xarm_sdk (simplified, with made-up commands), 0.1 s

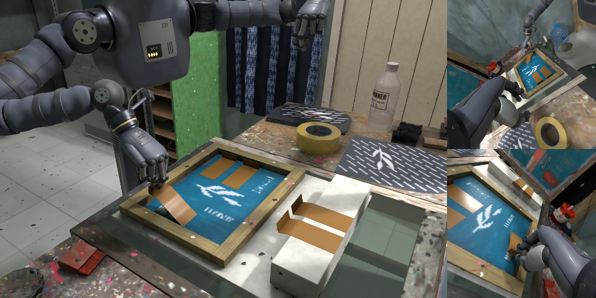R 426 -268 90, 0 0 -100, 99 16 0, 0, tips 15 39 123, 23 50 125, 6 51 124, -10 43 56, -22 42 51. L 477 243 328, 0 0 -100, -13 99 0, 28, tips 15 -25 124, 24 -68 125, 6 -68 125, -10 -40 66, -21 -39 59. Base. Camera 999 -634 538, -61 63 -48, 72 69 -1
right.set_servo_cartesian([425.7, -267.6, 90.1, 179.9, -0.2, 99.0])
right.set_gripper_position(0)
right.move_thumb(14.8, 38.9, 123.3)
right.move_index(23.0, 50.1, 125.1)
right.move_middle(6.0, 50.9, 124.4)
right.move_ring(-10.3, 42.6, 55.6)
right.move_little(-22.2, 42.2, 51.0)
left.set_servo_cartesian([477.2, 242.7, 328.5, -179.9, -0.2, -172.3])
left.set_gripper_position(247)
left.move_thumb(15.0, -25.5, 124.2)
left.move_index(23.6, -68.2, 125.5)
left.move_middle(6.3, -68.5, 125.1)
left.move_ring(-9.6, -40.0, 65.7)
left.move_little(-20.9, -39.3, 59.4)
base.move(0.0, 0.0, 0.0)

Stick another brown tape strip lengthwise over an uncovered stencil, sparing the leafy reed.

right.set_servo_cartesian([425.8, -267.7, 90.3, 179.9, -0.1, 99.0])
right.move_thumb(16.3, 49.0, 119.4)
right.move_index(21.4, 43.3, 122.3)
right.move_middle(5.5, 45.4, 121.5)
right.move_ring(-10.6, 42.0, 55.8)
right.move_little(-21.8, 42.2, 51.2)
left.set_gripper_position(249)
left.move_thumb(15.1, -25.4, 124.2)
left.move_index(23.6, -68.9, 125.3)
left.move_middle(6.3, -68.6, 125.1)
left.move_ring(-9.6, -40.1, 64.8)
left.move_little(-20.7, -39.3, 59.5)
base.move(0.1, 0.0, 0.0)
